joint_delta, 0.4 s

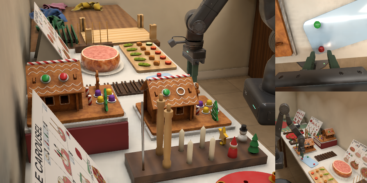R joints 0 31 116 0 33 -16, 391 -62 57, 0 0 -100, 28 -96 0, 34. Torso joints 435. Base. Camera 562 1266 580, 3 -91 -40, -100 -3 0

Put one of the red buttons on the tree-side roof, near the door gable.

R500545504500450499500 B500500500
